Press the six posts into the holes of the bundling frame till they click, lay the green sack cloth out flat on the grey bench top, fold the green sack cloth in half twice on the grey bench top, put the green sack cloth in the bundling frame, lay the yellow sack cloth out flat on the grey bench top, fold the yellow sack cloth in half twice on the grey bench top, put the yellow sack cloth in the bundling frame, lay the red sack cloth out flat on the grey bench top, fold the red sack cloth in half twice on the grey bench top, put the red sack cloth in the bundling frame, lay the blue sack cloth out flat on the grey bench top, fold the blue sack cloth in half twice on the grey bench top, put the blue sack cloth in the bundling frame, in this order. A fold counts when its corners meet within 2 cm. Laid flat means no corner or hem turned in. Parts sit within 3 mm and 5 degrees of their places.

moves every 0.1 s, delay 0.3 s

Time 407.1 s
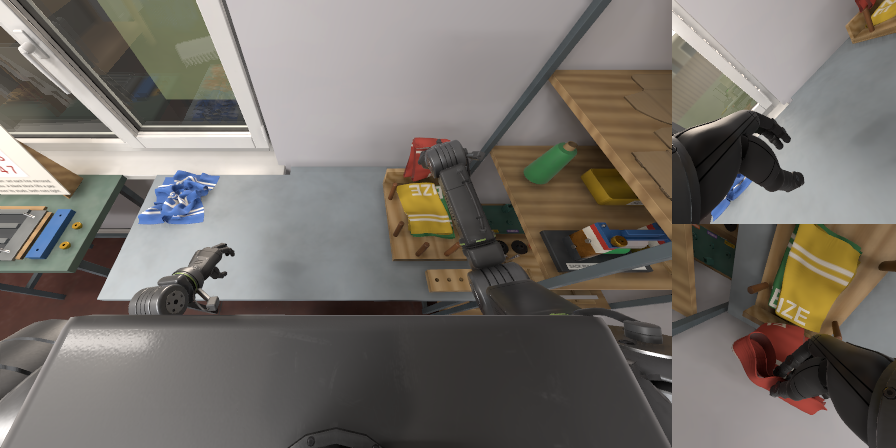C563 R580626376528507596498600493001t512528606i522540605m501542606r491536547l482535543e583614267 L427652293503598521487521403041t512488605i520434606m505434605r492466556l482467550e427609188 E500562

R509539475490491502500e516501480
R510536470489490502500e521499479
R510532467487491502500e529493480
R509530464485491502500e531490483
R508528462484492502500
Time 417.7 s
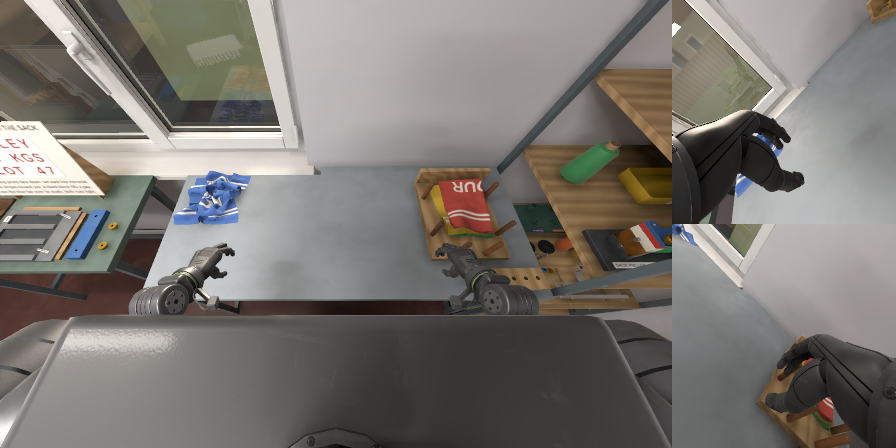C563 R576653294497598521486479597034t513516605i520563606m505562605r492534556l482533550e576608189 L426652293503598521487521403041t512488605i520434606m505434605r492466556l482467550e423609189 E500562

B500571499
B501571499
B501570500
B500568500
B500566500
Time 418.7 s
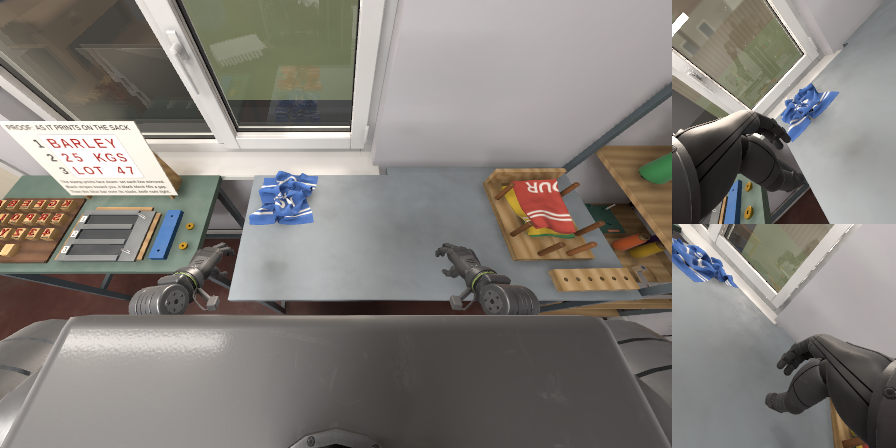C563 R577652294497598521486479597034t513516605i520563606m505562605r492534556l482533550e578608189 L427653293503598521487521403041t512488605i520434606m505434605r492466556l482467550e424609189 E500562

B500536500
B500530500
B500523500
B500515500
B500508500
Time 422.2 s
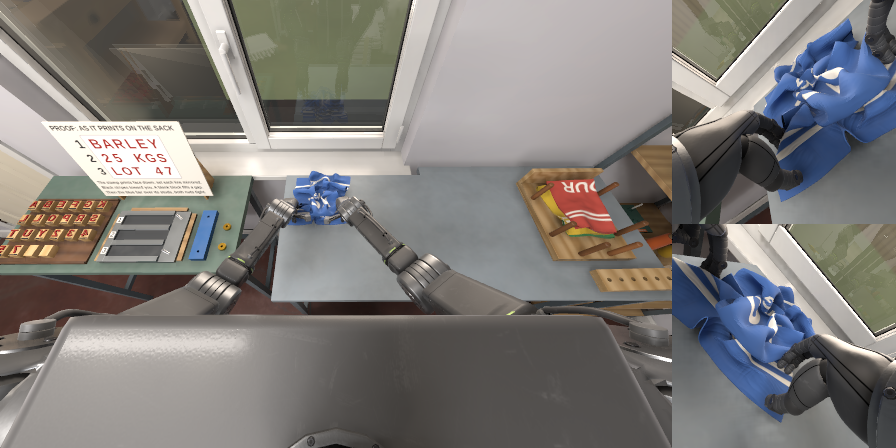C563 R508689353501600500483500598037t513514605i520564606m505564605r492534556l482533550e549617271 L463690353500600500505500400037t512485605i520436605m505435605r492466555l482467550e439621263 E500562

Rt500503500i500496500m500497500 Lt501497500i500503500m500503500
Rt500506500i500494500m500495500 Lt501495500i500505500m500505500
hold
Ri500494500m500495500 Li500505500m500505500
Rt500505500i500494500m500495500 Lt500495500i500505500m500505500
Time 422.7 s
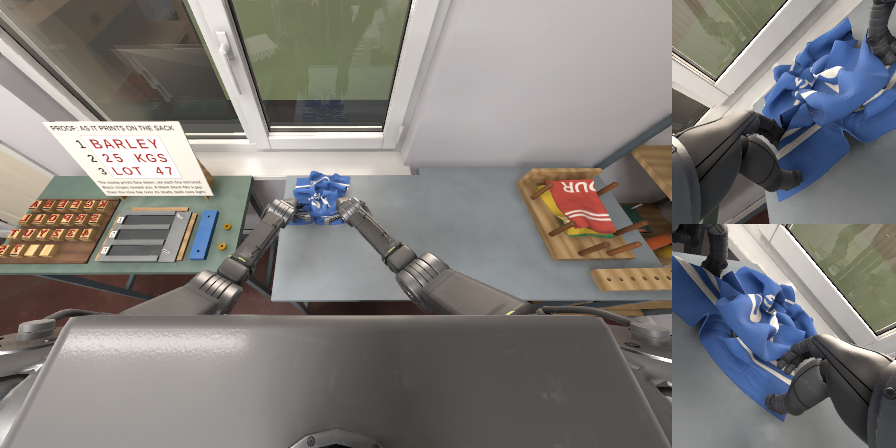C563 R508690354500600500483500598033t512515605i520561606m505562605r492534556l482533550e548617272 L463690354500600500505500400034t512484604i520438605m505438605r492466555l482467550e439620264 E500562

Rt500505500i500494500m500495500 Li500505500m500505500
Rt500506500i500493500m500495500 Lt500495500i500505500m500505500
Rt500506500i500493500m500495500 Lt501495500i500505500m500505500
Rt500506499i500493499m500495500 Lt501494500i500505500m500505500
Rt501507499i500493499m500495500 Lt501494500i500505500m500505500
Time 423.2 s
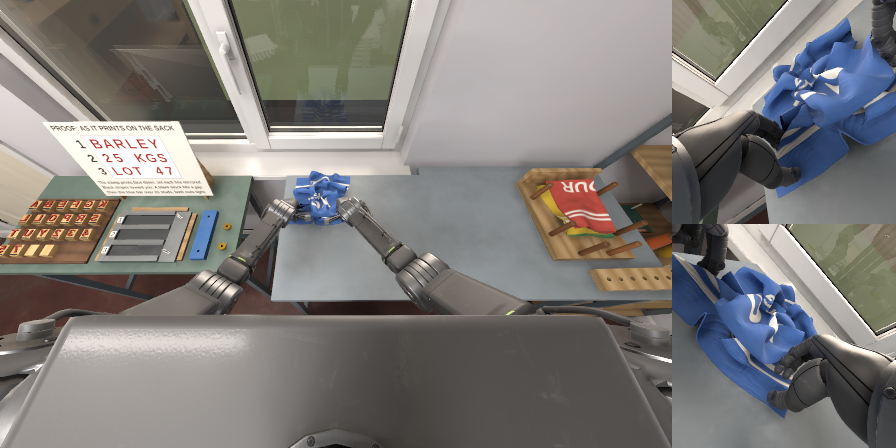C563 R508690354500600500483500598021t512520605i520552606m505554605r492534556l482533550e548617272 L464690354500600500505500400023t512481605i520445605m505445605r492466555l482467550e439620264 E500562

Rt501507500i500494500m500495500 Lt500494500i500505500m500505500
Ri500495500m500495500 Lt500493500i500506500m500505500
Rt500505500i500494499m500495500 Lt500493500i500506500m500505500
Rt500507500m500495500 Lt501492499i500506500m500505500
Rt500507500i500497499m500495500 Lt501495499i500506499m500505500
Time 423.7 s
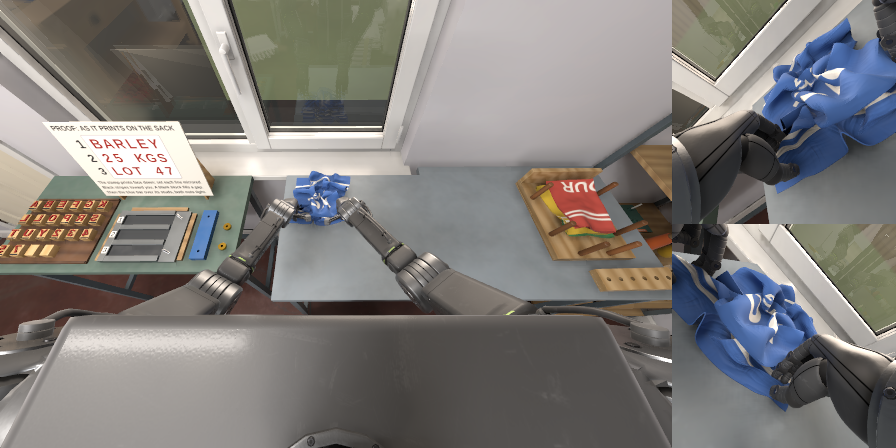C563 R508690354500600500483500598005t512527605i520543606m505546605r492534556l482533550e548617272 L464690354500600500504500400011t512475605i520452606m505453605r492466555l482467550e439620264 E500562

Rt500503499m500495500 Lt501497499i500507498m500505500
Rt501508498i499497499m500497499 Lm500505500
Rt502516494i497494497m499494496r500500498l500500499 Lt501491497i498504498m500502498
R501503499t502523492i496491496m499491495l500500498 Lt502483495i496507497m500505496r500500497l501500498
Rt503524491m499491495r500500497 Lt503477492i496509496m499507495
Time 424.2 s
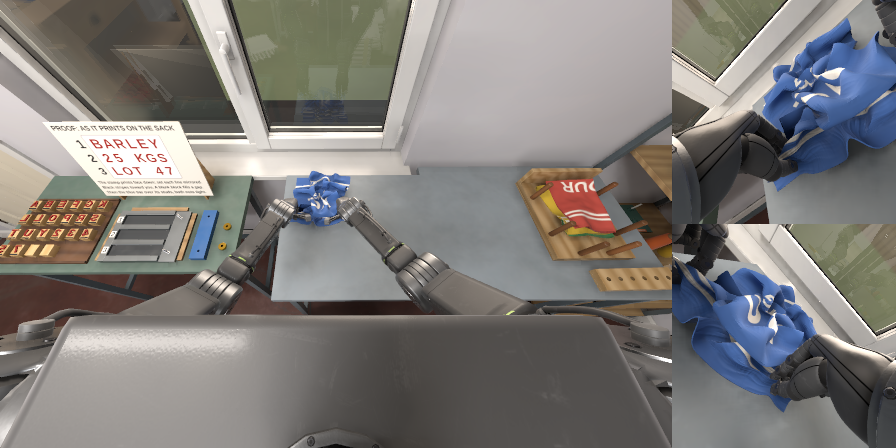C563 R508689354500600500483500598000t512529606i521540605m505541606r492534556l482533550e548617272 L464690354500600500504500400001t512472605i521459605m505459606r492466555l482467550e439620264 E500562

Rl501500498
Rr500500498l501500498 Lr500500498l501500498
Ri497490495r500500498 Lr500500498
Rr500500498l500500498 Lr500500498l500500498
Rr500500498 Lr500500498l500500498
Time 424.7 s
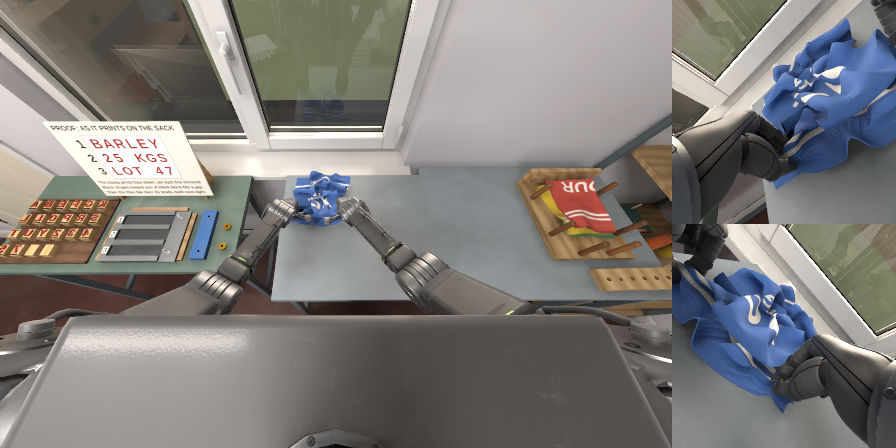C563 R508690354500600500483500598000t511531605i519540605m502540605r492533552l482533547e548617272 L464690354500600500504500400000t512471605i522460605m503458605r492466553l483467548e439620264 E500562

Ri495492496r500500498l500500498 Lr500500498l500500498
Rr500501498 Lr500500498
R501496499l500501498e506500501 L499496499r500499498l500499498
R500484500r500501499e511502498 L499484499
R501467500r500501499 L500468500501500500500m501509495
R502452498501500500500l500501499 L502452498502500500500r499499499l500499499
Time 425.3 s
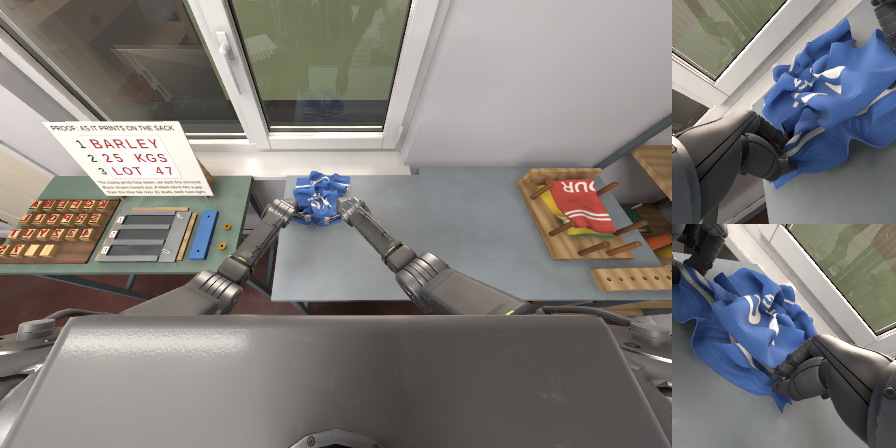C563 R508690354500600500483500598000t511532605i520540605m502541605r492534549l482533544e548617272 L464690353500600500504500400000t512471605i522460605m503458605r492466549l482467545e439620264 E500562

R505443496505502501500r500501499 L503443496506501500500
R508440495511505501500 L505440495511501500500t503479492
R511439495516508502500r500501499e526507483 L505439495516502501500r500499499
R512437494518509502500e522507482 L506436495518502501500
R513434494518509502500 L506433495519502501500e487501485
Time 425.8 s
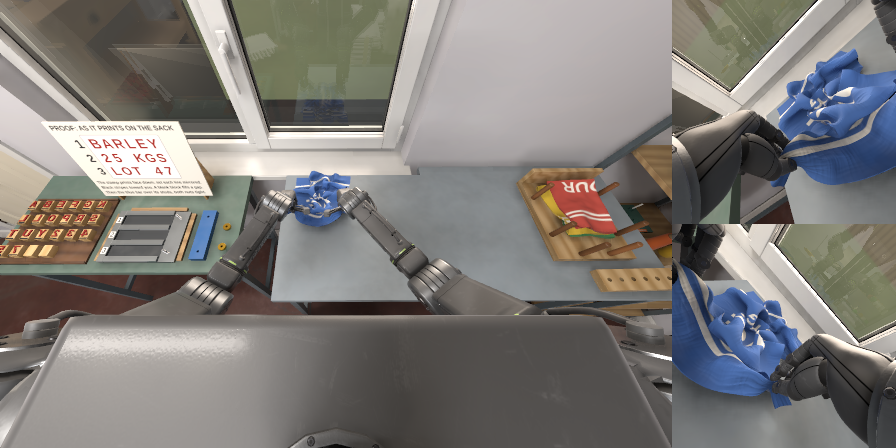C563 R509673354500600503484497599000t511532605i520540605m502541605r492535548l482535542e555619269 L464674353500600504504504400000t512470605i522460605m502458605r491465547l482465543e435621260 E500562

R513432494517509502500 L508432495518502500500e489500490
R514431495518507501500 L508432494518502500500
R514433494519505501500 L509432494519501500500
R516433495520503501500 L509433494520501500500
R516433494520501500500 L510433495519500500500
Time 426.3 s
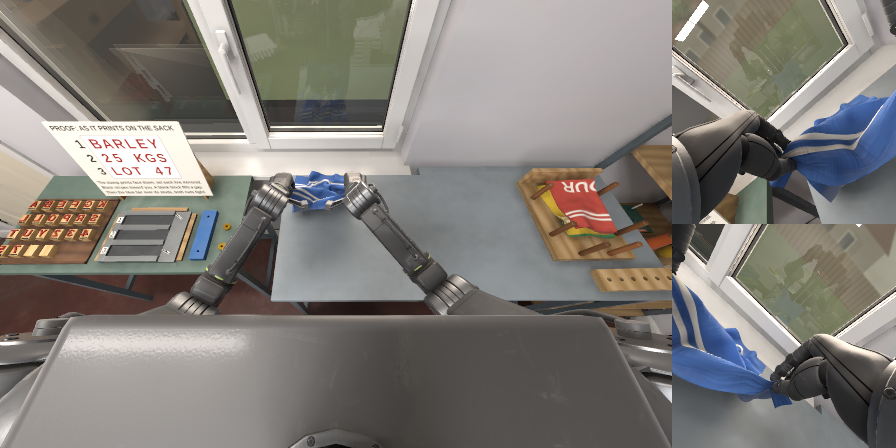C563 R514643352499595530497470595000t511532605i520540605m502541605r492536547l482535542e564622260 L467644352500595531501531405000t512471605i522460605m502458605r492464547l482465543e429622252 E500562

R517432495519500500500 L510432495519500500500
R516432495518500500500e515495504 L510431495518500500500e505499508
R516432496518500500500e514494508 L510432495518500500500e505498512
R516432496518500500500e513493510 L510432495518500500500e507497515
R516433496518500500500e511493511 L510433495518500500500e509497517
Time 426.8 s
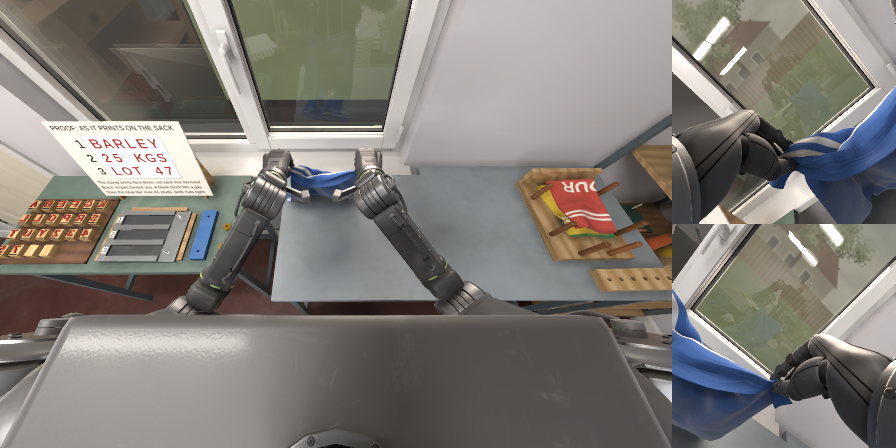C563 R520615351499584555499445584000t511532605i520540605m502541605r492536547l482535542e570622258 L471615351500583555501555417000t511471605i522460605m502458605r492464547l482465543e430623251 E500562

R515436496517501500500e510492513 L510435495517500500500e510496519
R513443496515501500500 L509442496515500500500
R511453496512500500500 L507453497512500500500
R508467497509500500500 L504468497509500500500
R504481498 L502482498
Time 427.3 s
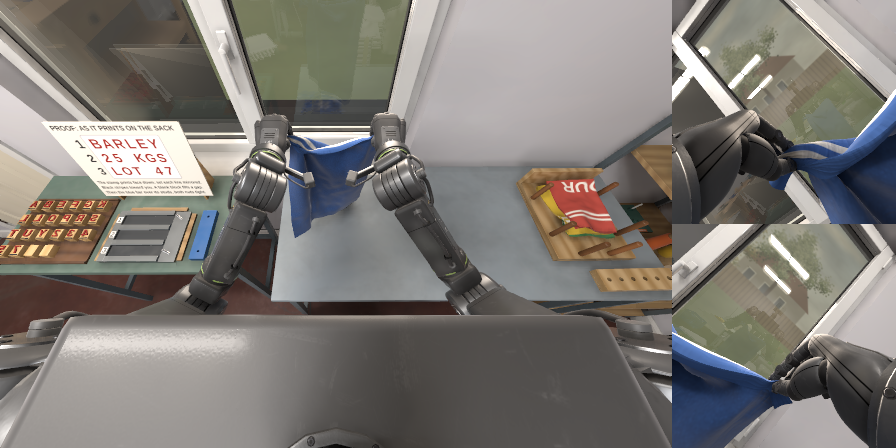C563 R526588351500568573500427568000t511532605i520540605m502541605r492536547l482535542e574619263 L475588350500568574500574432000t511471605i522460605m502458605r492464547l482465543e433621258 E500562

hold
hold
hold
hold
hold
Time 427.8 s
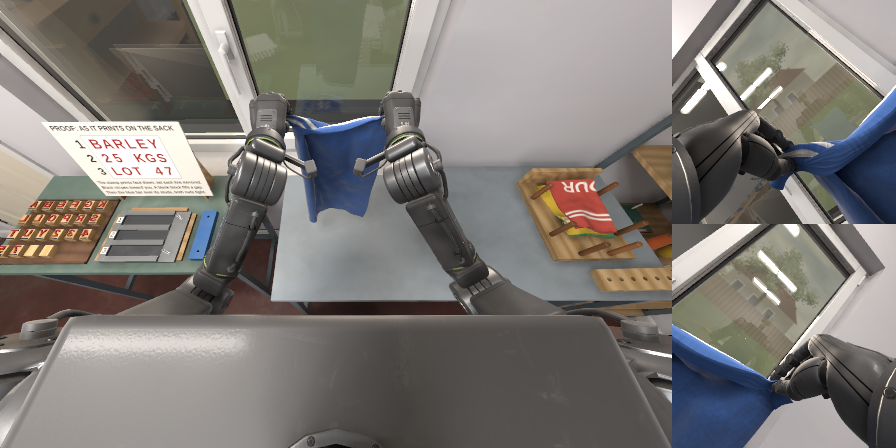C563 R528579350500562578500422562000t511532605i520540605m502541605r492536547l482535542e575617265 L476579350500562579500579438000t511471605i522460605m502458605r492464547l482465543e435621261 E500562

hold
R500500498 L500499498
R500499497
hold
R500499498
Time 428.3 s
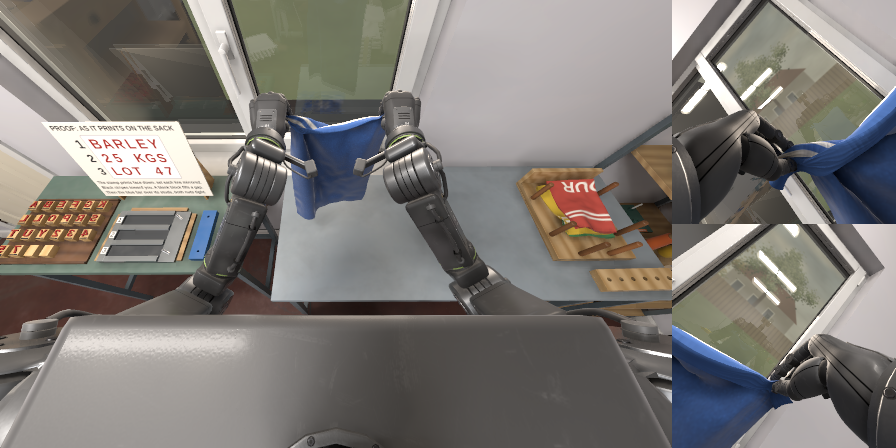C563 R528579350500562578500422562000t511532605i520540605m502541605r492536547l482535542e575617265 L476579350500562579500579438000t511471605i522460605m502458605r492464547l482465543e435621261 E500562

hold
hold
hold
hold
hold
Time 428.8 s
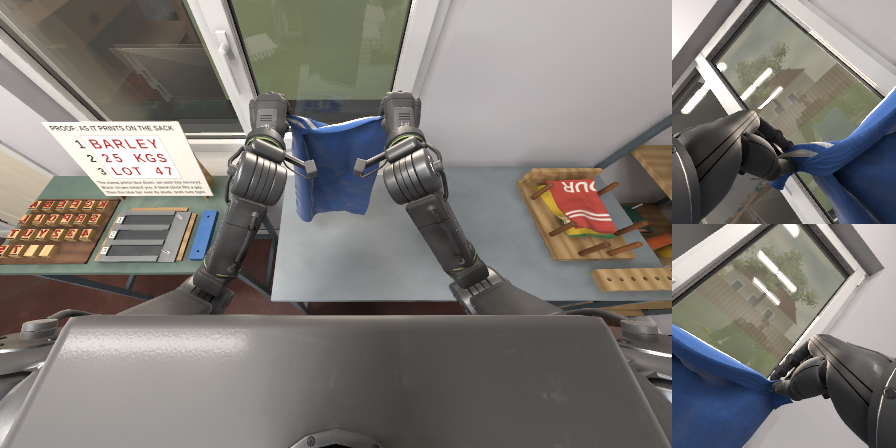C563 R528579350500562578500422562000t511532605i520540605m502541605r492536547l482535542e575618265 L476579350500562579500579438000t511471605i522460605m502458605r492464547l482465543e435621261 E500562

hold
hold
hold
hold
hold
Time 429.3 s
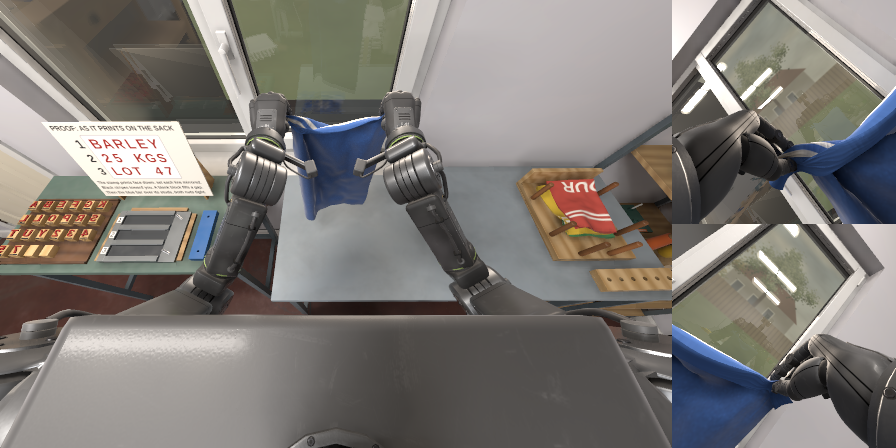C563 R528579350500562578500422562000t511532605i520540605m502541605r492536547l482535542e575618265 L476579350500562579500579438000t511471605i522460605m502458605r492464547l482465543e435621261 E500562

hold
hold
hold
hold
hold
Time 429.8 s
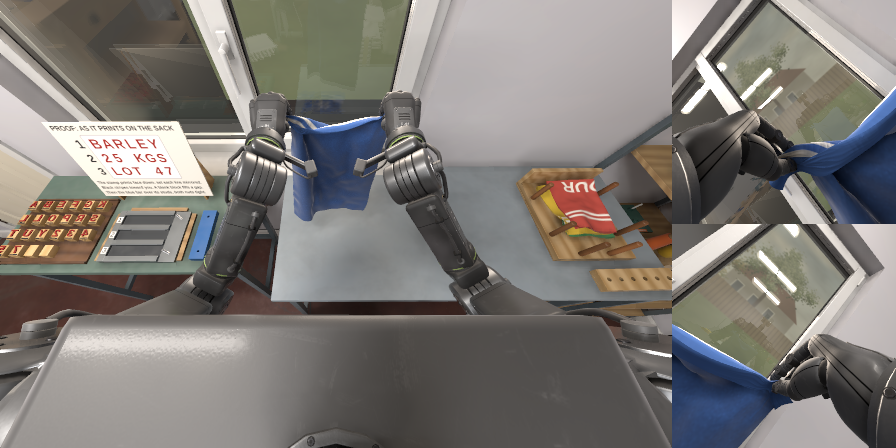C563 R528579350500562578500422562000t511532605i520540605m502541605r492536547l482535542e575618265 L476579350500562579500579438000t511471605i522460605m502458605r492464547l482465543e435621261 E500562

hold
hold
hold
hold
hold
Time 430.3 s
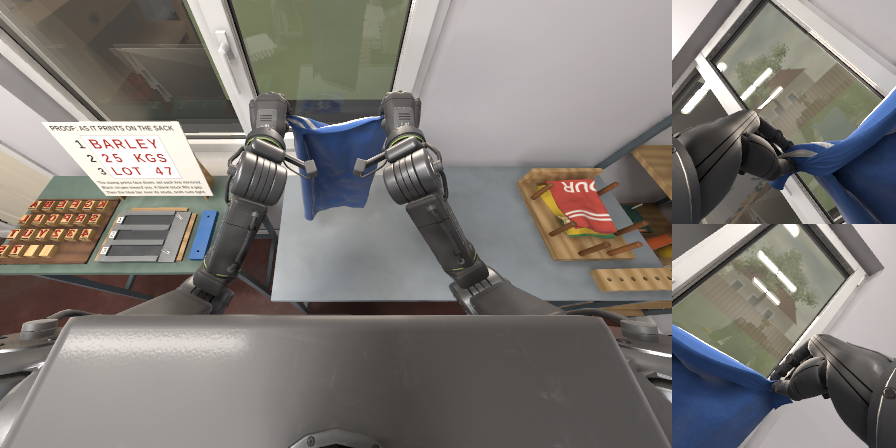C563 R528579350500562578500422562000t511532605i520540605m502541605r492536547l482535542e575618265 L476579350500562579500579438000t511471605i522460605m502458605r492464547l482465543e435621261 E500562

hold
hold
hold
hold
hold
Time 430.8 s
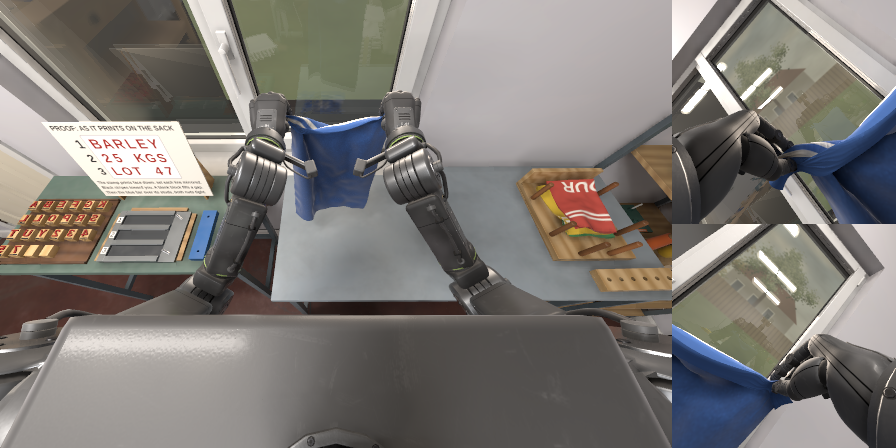C563 R528579350500562578500422562000t511532605i520540605m502541605r492536547l482535542e575618265 L476579350500562579500579438000t511471605i522460605m502458605r492464547l482465543e435621261 E500562

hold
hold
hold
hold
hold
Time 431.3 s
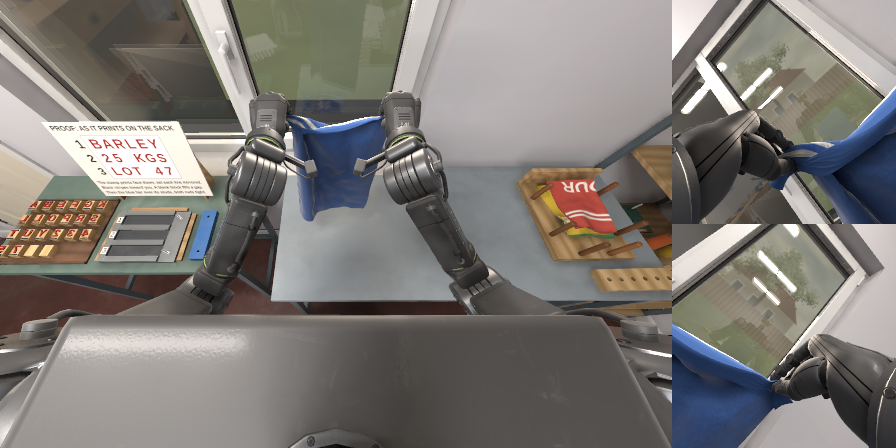C563 R528579350500562578500422562000t511532605i520540605m502541605r492536547l482535542e575618265 L476579350500562579500579438000t511471605i522460605m502458605r492464547l482465543e435621261 E500562

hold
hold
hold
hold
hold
